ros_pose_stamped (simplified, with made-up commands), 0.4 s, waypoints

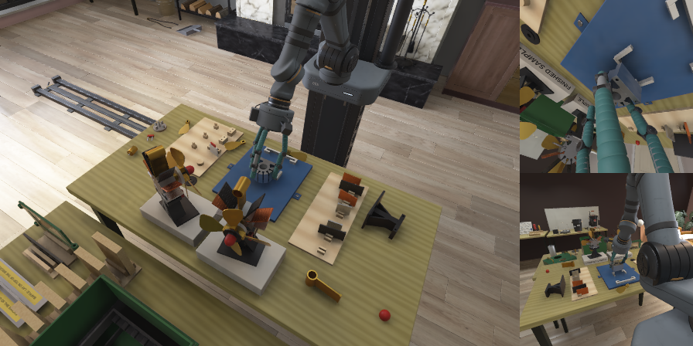R 623 11 71, 50 2 -87, -87 -2 -50, 78. Base. Camera 1176 342 745, -59 -35 -73, -52 85 1
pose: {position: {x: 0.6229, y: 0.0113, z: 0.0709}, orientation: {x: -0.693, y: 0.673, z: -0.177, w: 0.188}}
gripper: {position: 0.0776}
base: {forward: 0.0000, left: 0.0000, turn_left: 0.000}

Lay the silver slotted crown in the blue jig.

pose: {position: {x: 0.6208, y: 0.0076, z: 0.0670}, orientation: {x: -0.690, y: 0.676, z: -0.181, w: 0.185}}
gripper: {position: 0.0671}
